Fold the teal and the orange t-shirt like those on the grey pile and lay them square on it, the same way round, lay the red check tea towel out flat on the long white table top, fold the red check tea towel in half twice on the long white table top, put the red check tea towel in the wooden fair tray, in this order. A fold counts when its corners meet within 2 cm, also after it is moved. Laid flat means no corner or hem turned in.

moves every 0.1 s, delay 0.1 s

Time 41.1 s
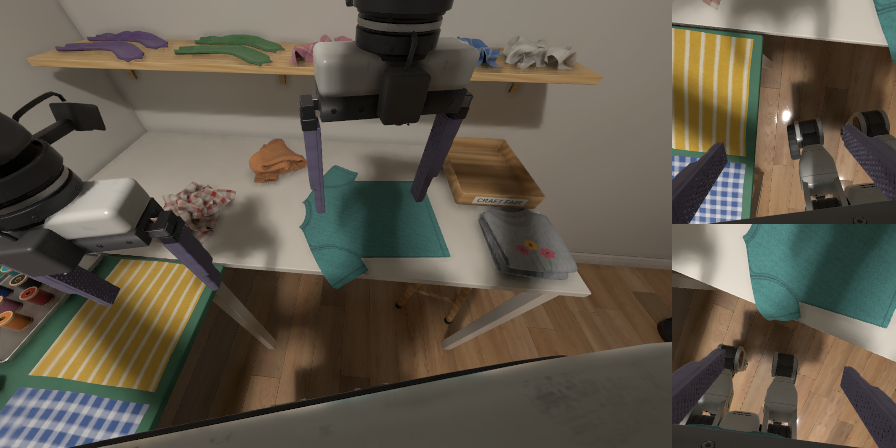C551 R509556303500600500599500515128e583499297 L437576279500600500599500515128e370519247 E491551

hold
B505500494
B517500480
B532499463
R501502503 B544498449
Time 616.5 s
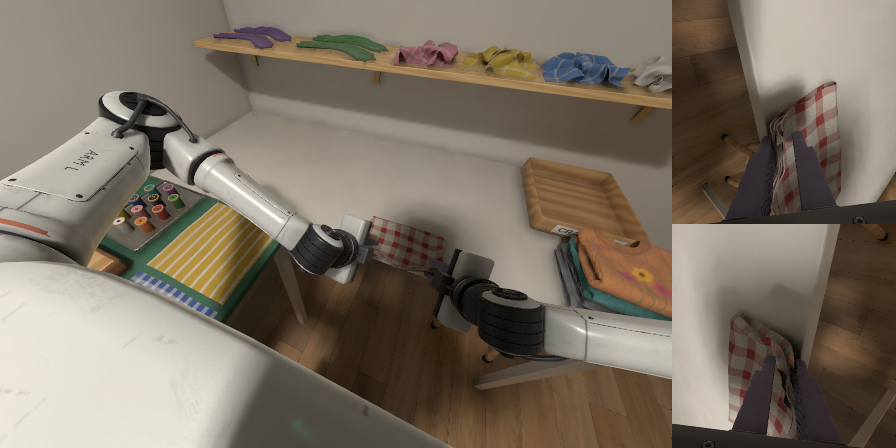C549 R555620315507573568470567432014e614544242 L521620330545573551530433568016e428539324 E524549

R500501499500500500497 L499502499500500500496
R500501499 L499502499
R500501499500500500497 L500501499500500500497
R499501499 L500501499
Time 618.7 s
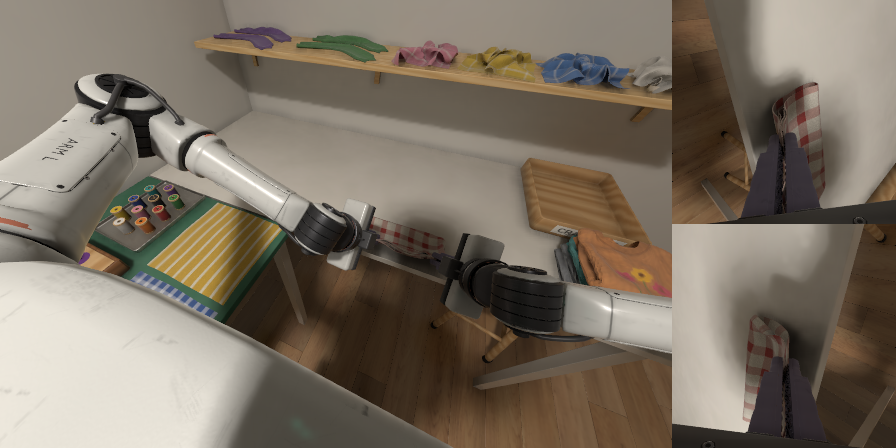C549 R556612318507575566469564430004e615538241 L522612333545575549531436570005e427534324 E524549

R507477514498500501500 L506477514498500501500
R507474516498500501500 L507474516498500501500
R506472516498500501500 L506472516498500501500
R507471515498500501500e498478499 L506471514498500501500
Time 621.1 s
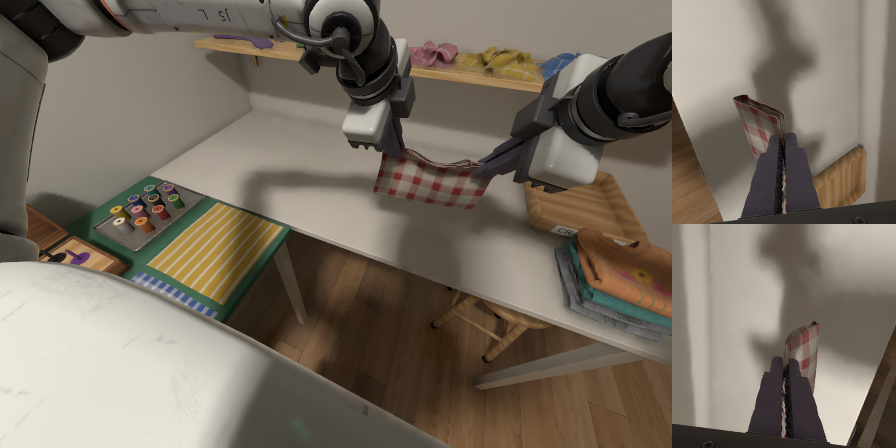C549 R561559330504580560467558425004e612507236 L527559345541580543534443575005e424503317 E524549

hold
hold
B501500497
B501500489
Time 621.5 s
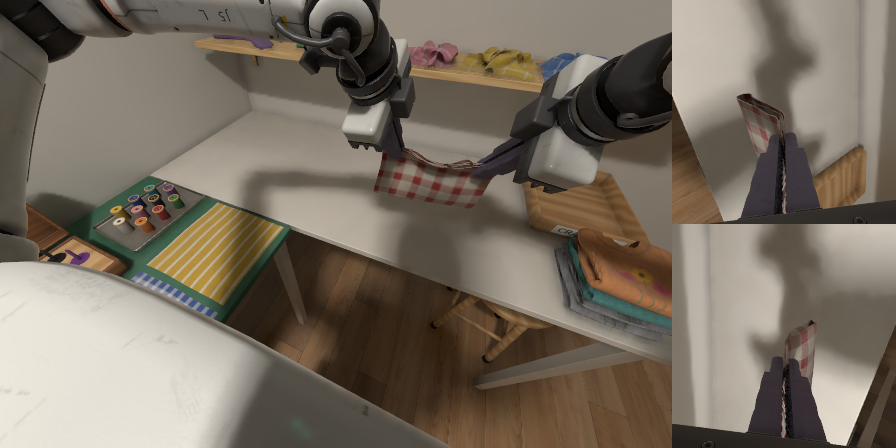C549 R561559330504580560467558425004e612507237 L527559345541580543534443575005e424503317 E524549

B500500479
R501500499 L501500500 B500500469
L501500499 B500500459
B500500450
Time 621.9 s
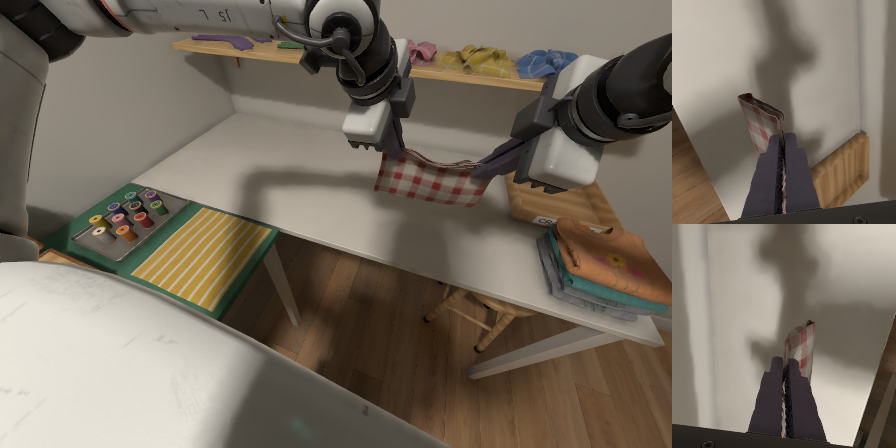C549 R561559330504580560467558425004e612507238 L527559345542580543534443575005e422503316 E524549

R501500500 L501500500 B500500443
R501500499 B500500437
B500500431
L501500499 B500500426
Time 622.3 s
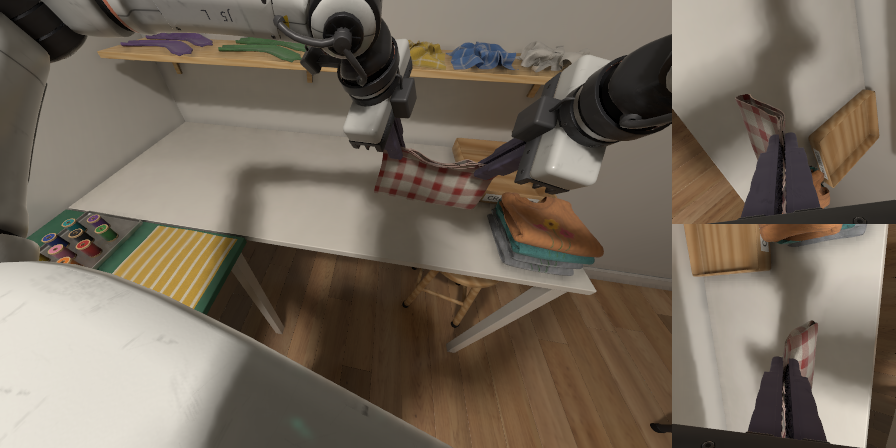C549 R561559329504580560467558425004e612508239 L527559345541580543534443575005e421503315 E524549

B500500423
B500500421
B500500420
B500500421
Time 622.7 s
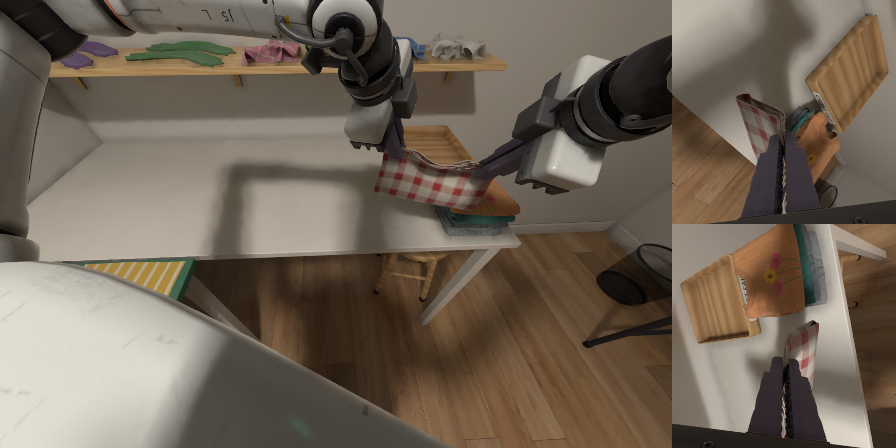C549 R561559329504580560467558425004e612508240 L527559345541580543534443575005e421503315 E524549

B500500423
B500500426
B500500430
B500500436
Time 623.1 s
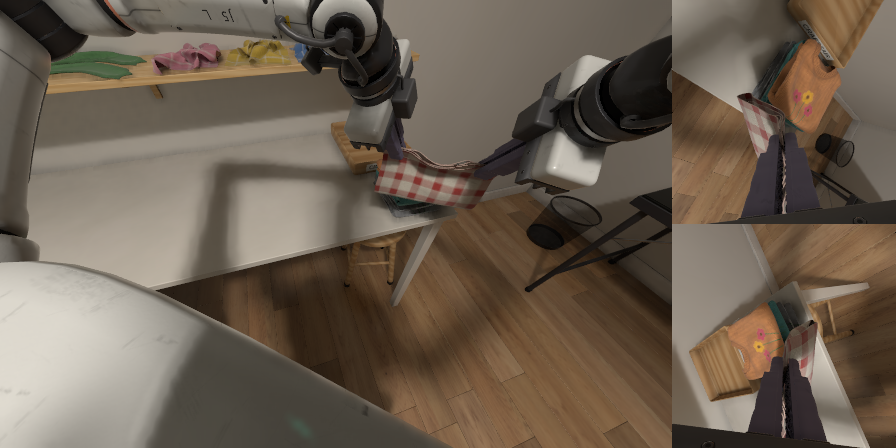C549 R561559329504580560467558425004e612508239 L527559345541580543534443575005e422503315 E524549

B500500443
L499500500 B500500450
B500500459
B500500468
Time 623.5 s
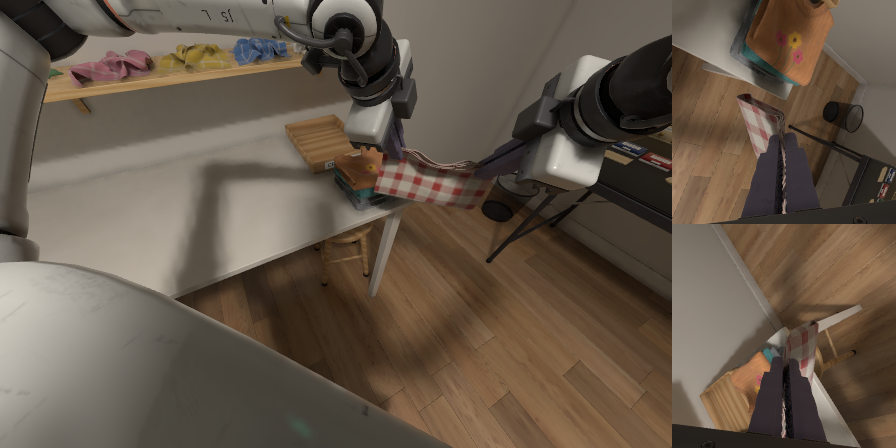C549 R561559329504580560467558425004e612508238 L527559345541580543534443575005e423503316 E524549

R499500501 L499500501 B500500478
B500500488
L498500501 B502500499
R499500500 B509500511
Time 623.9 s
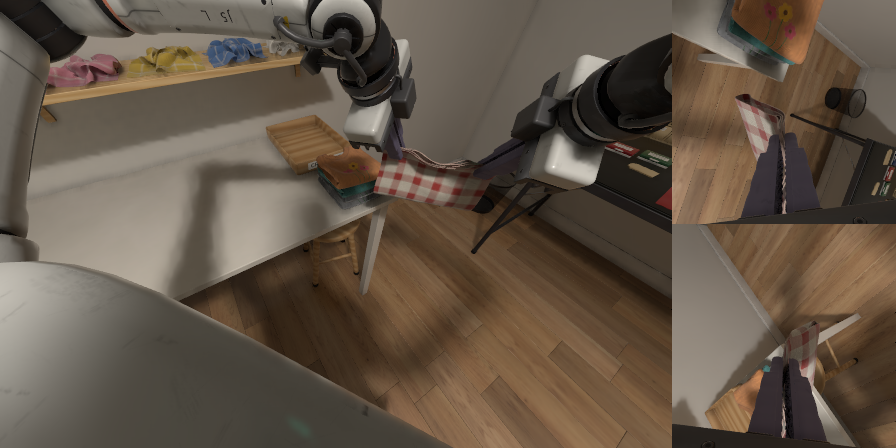C549 R561559330504580560467558425004e612508236 L527559345541580543534443575005e424503317 E524549

B520500523
R499501502499500500500 B532501536
L500501502499500500500 B543502547
B551502556
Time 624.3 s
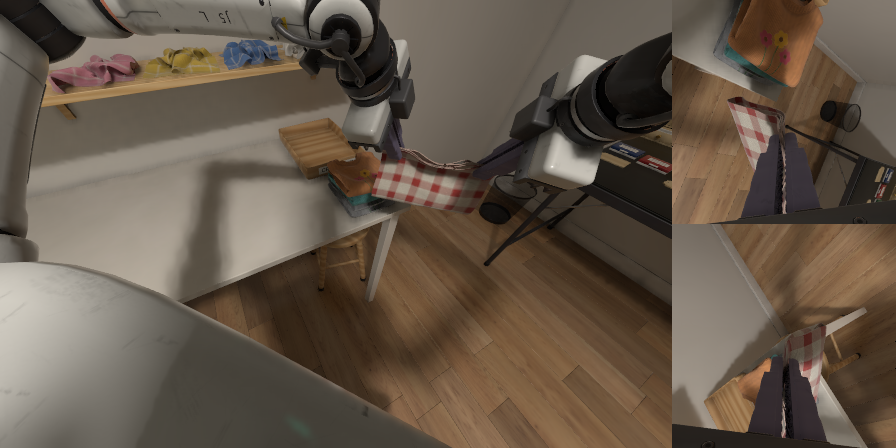C549 R561559330504580560467557425004e611507232 L527559345541580543533443575005e425503316 E524549

L499501501 B558503564
R500500501 B562504570
L499501501 B565505573
B565505573
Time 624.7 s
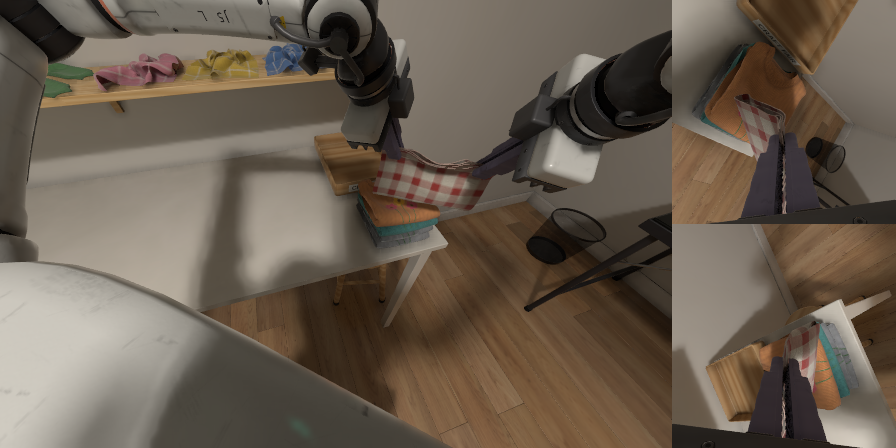C549 R561559330504580559467557425004e611507230 L526559345542580543533443575005e425503315 E524549

L499499500 B563504571
B559503567
B554503561
R500499499501499500500 B547503552
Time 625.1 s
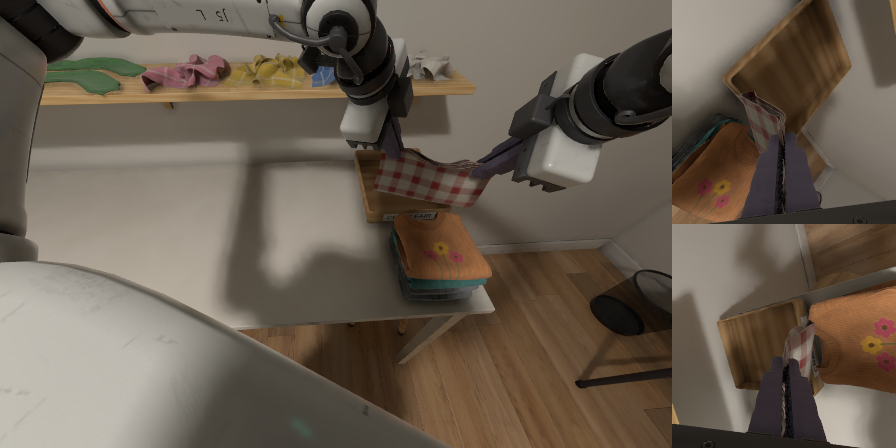C549 R561559330504580559467557425004e611507231 L526559345542580542534443575005e424503315 E524549

B538502542
B527501531
L501499498 B516500519
R500499498
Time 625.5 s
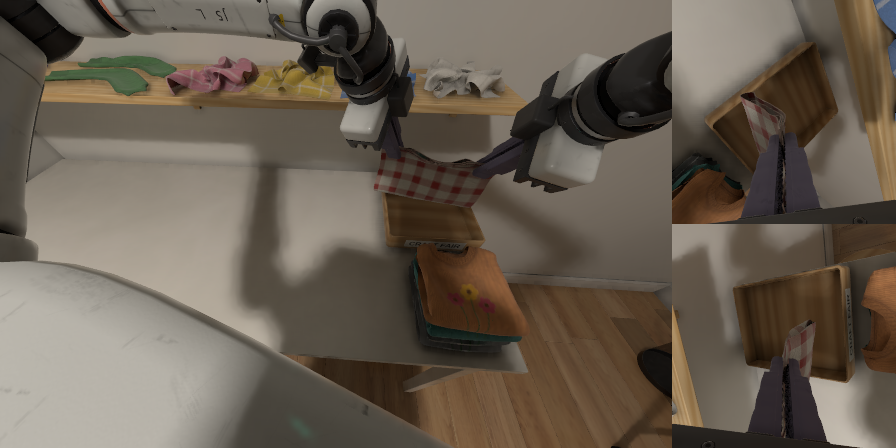C549 R561559330503580560467557425004e612507234 L526559345542580542534443575005e423503316 E524549

hold
L501499499
R500500500
L500501501
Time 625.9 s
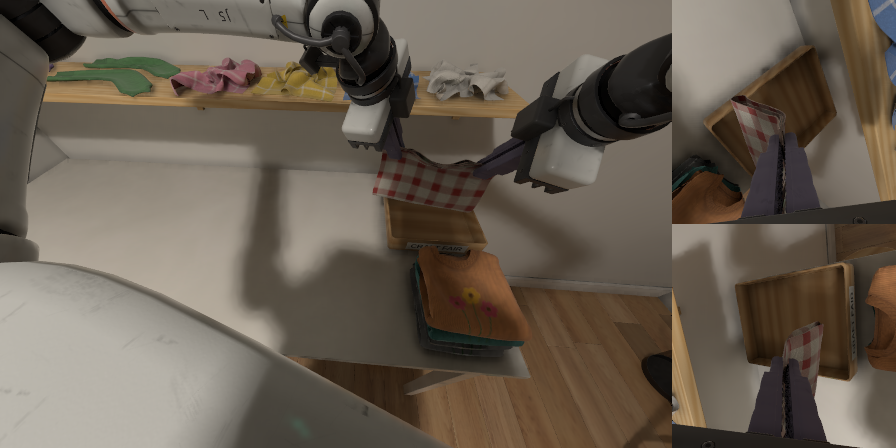C549 R561559330503580560467558425004e612508236 L527559345542580543533443575005e424503317 E524549

hold
hold
hold
hold
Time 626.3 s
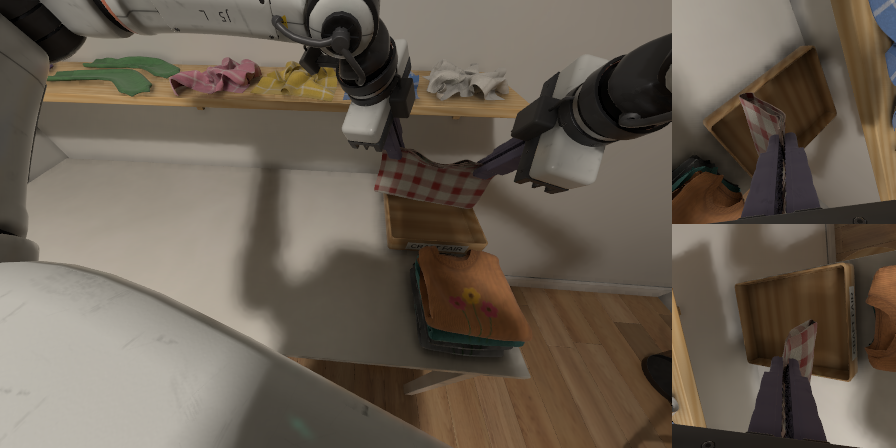C549 R561559330503580560467558425004e612508236 L527559345542580543534443575005e424503317 E524549

hold
hold
hold
hold
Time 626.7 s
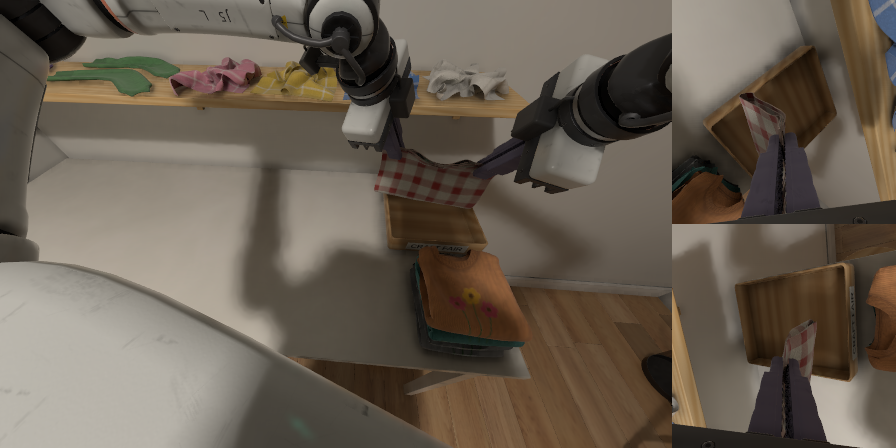C549 R561559330503580560467558425004e612508236 L527559345542580543534443575005e424503317 E524549

hold
hold
hold
hold
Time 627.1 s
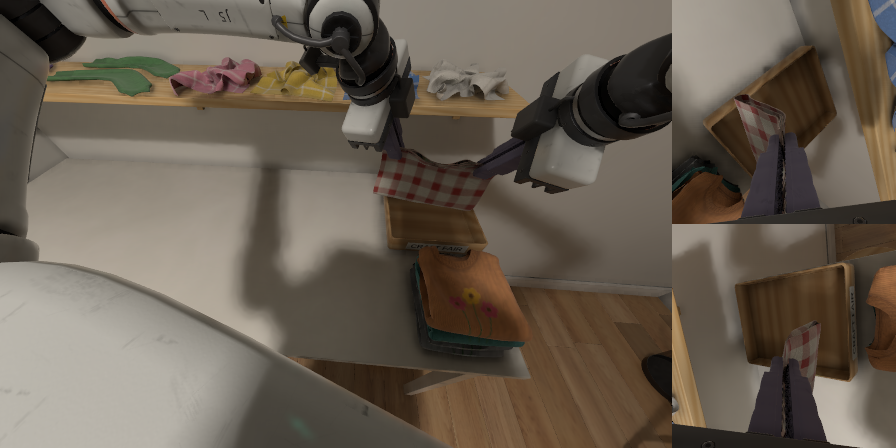C549 R561559330503580560467558425004e612508236 L527559345542580543533443575005e424503317 E524549

hold
hold
hold
hold
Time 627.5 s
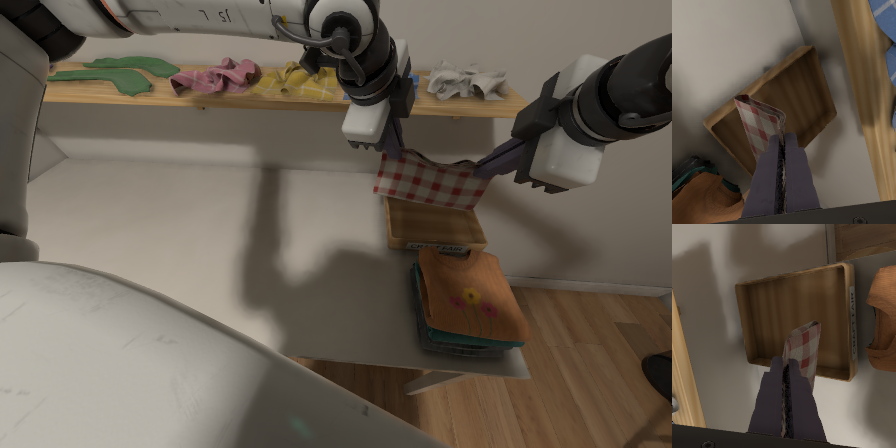C549 R561559330503580560467558425004e612508236 L527559345542580543533443575005e424503317 E524549

hold
hold
hold
hold
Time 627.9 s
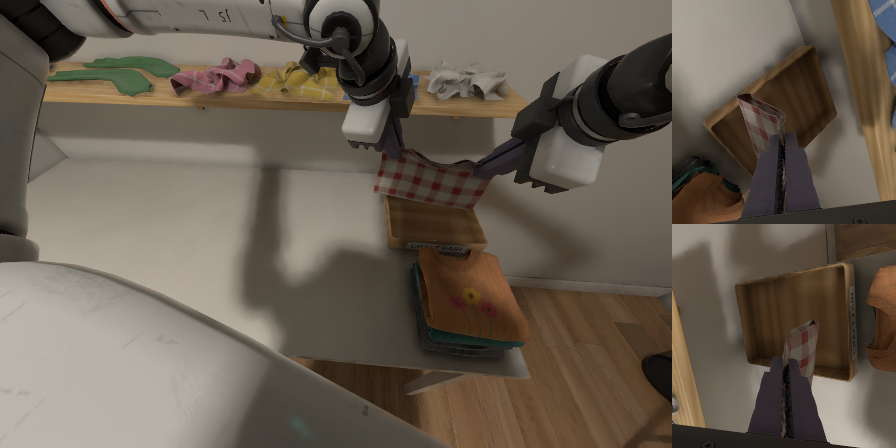C549 R561559330503580560467558425004e612508236 L527559345542580543533443575005e424503317 E524549

hold
hold
hold
hold
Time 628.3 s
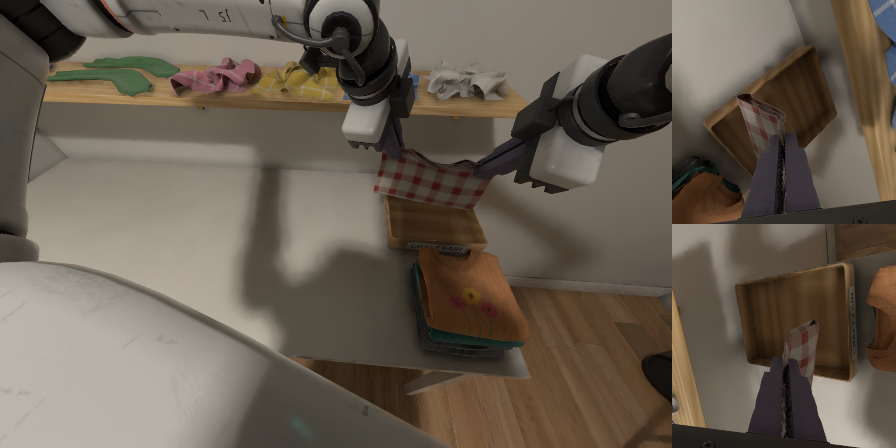C549 R561559330503580560467558425004e612508236 L527559345542580543534443575005e424503317 E524549

R503503503501499500500 L502502499501499500500
R507505507501498499500 L504505498502497499500
R510507509502497499500 L506508497502496499500
R510508510503496499500 L507508498502496499500
R511509511503495499500 L507509499503496499500
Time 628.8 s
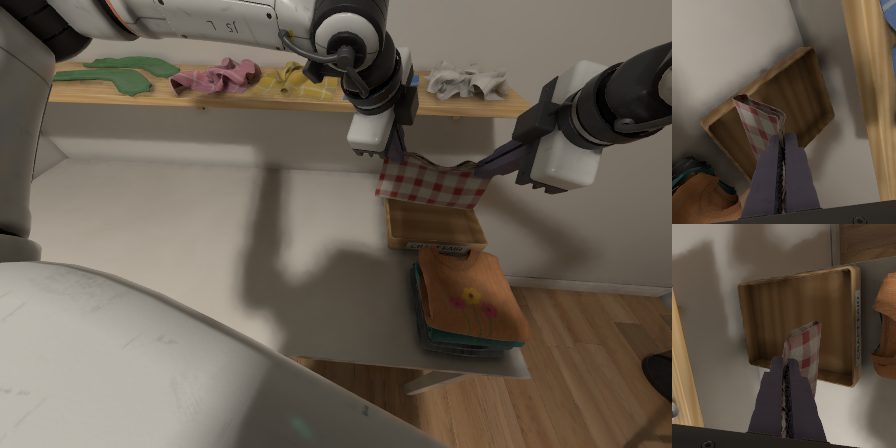C549 R563561332502579561470559425004e613510236 L528561344541579546530441575005e426503317 E524549

R512509512503495499500 L508510499503495499500
R513510513503495499500 L509510500503495498500
R514510514504495499500 L510509501504495498500
R514510513504495499500 L511509502504494499500
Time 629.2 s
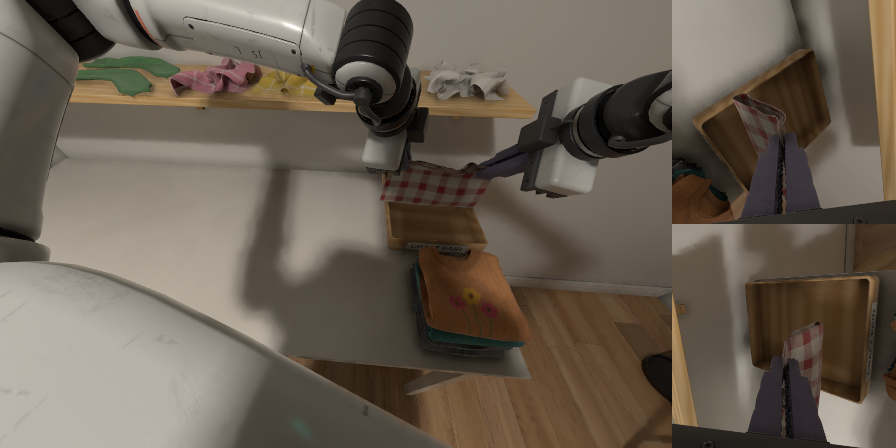C549 R569565337499576565476563426004e616514234 L532565344539576552524437574005e432503318 E524549

R514510513504494499500 L512510503504494499500
R515510513504494499500 L514510507504494499500
R515510513504494499500 L515510511504494499500
R515509513505494499500 L515510514504494499500
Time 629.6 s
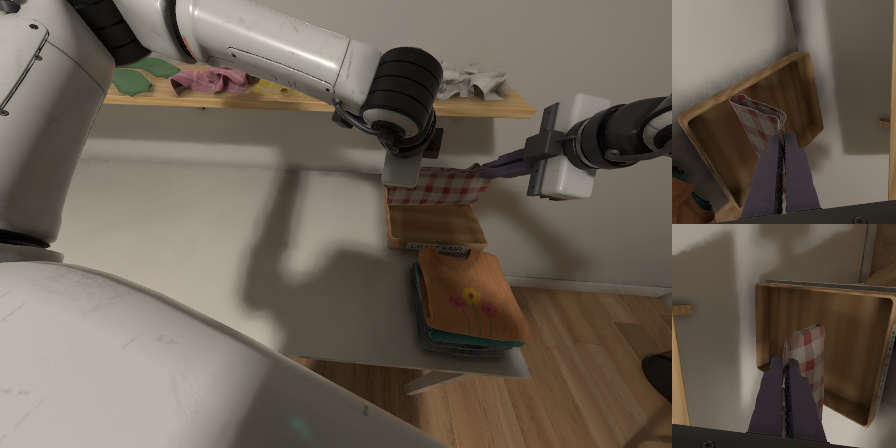C549 R575570343494572569483567428004e618520233 L537570346535572560517433572005e442504319 E524549

R514509513505494499500 L514509515505494499500
R511509512504495499500 L511508515505495499500
R508508512504496499500 L508508514504495499500e516504499
R506508511504497499500 L506507512503497499500
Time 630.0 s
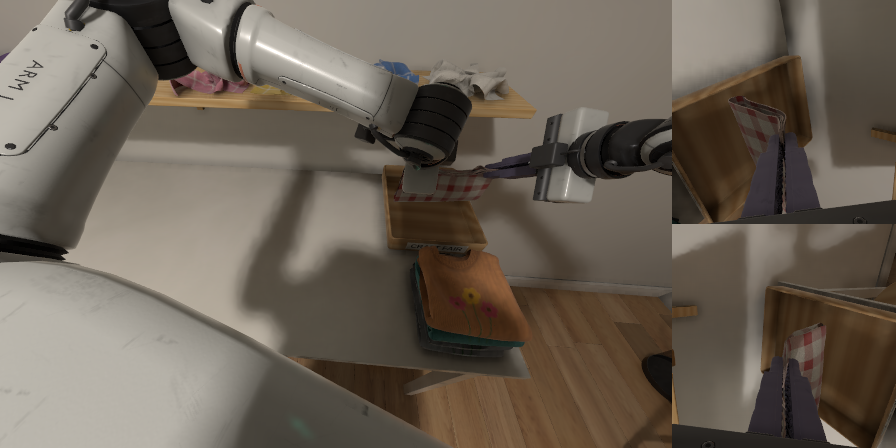C549 R581574349489568573490572431004e619525232 L543574352530568567510428569005e452508319 E524549

R505507510503498499500 L505507510503499499500
R503507509503499500500 L503507510503499499500
R502506509503499500500e498500504 L502506509503499500500
R501505508e498501504 L502505508502499500500
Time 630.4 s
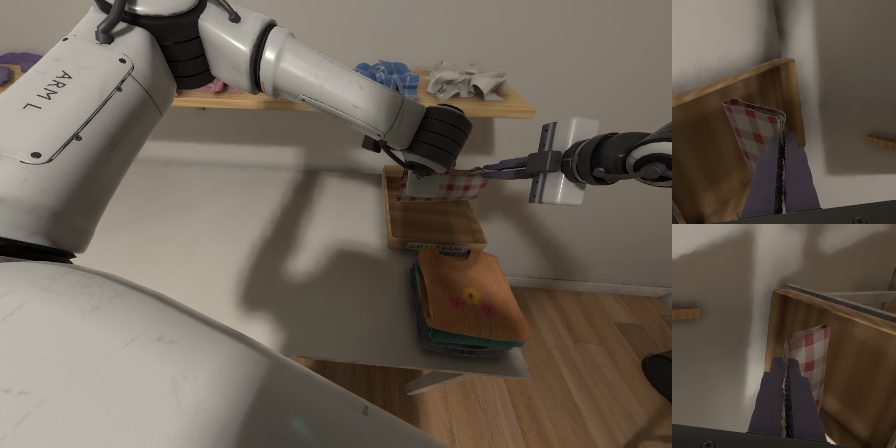C549 R583577353487564575493575435004e619528233 L545577357529564571506425566005e456510319 E524549

R501503508502499499500e498502504 L501505507502499500500
R500504507e498505505 L500504507502499500500
R500503505502500500500e499504503 L499503505
R500502502 L500501502501500499500
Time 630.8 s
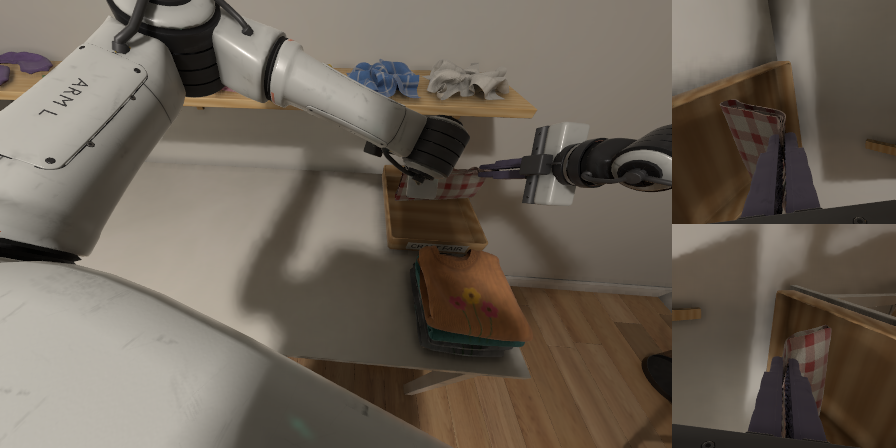C549 R583579357486562577495577437004e618529235 L546579360527562573506423563005e458512320 E524549

hold
R500500500
L499500500
hold
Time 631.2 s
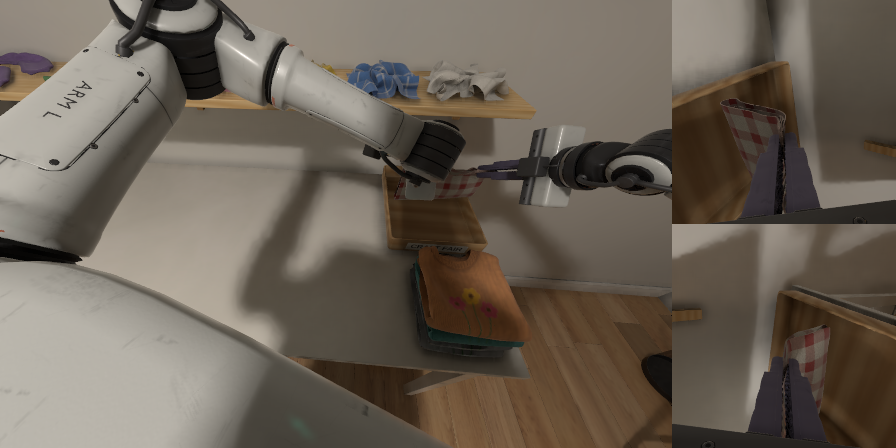C549 R583580357486561578494578437004e618530235 L546580361528561574505422563005e457512320 E524549

hold
R499500499
hold
L500500499
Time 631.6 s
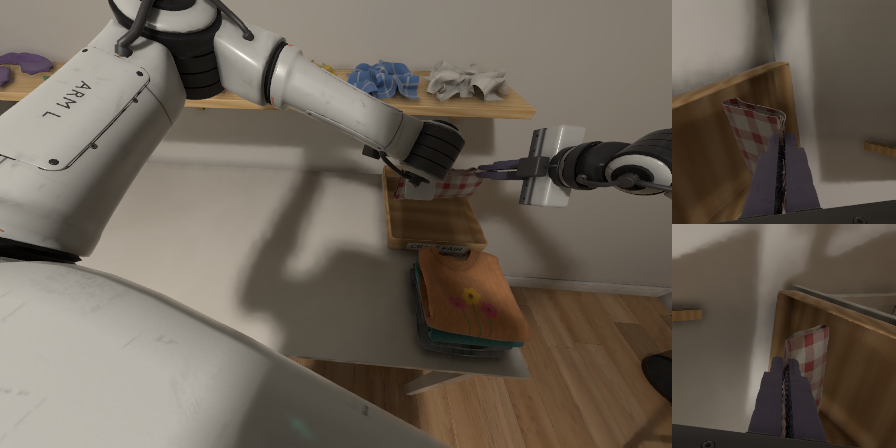C549 R583580357486561578494578437004e618530235 L546580361528561574505422563005e457512320 E524549

hold
hold
hold
hold
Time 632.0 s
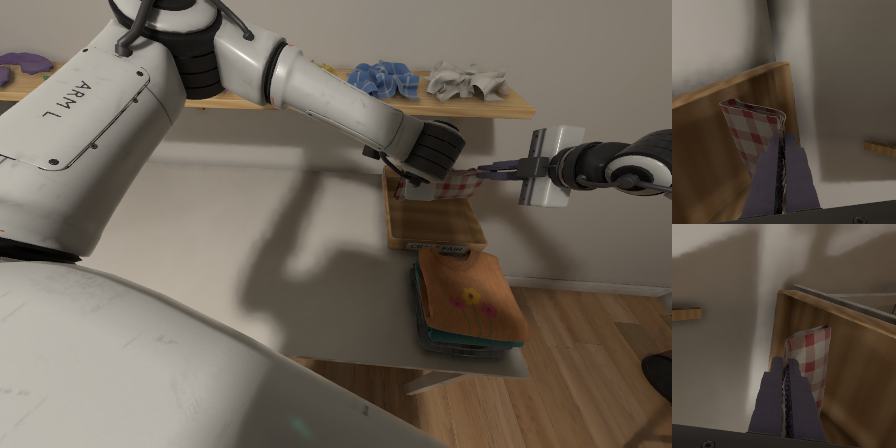C549 R583580357486561578494578437004e618529235 L546580360528561574505422563005e457512320 E524549

hold
hold
L500500501
R500502503 L500502503501500500500
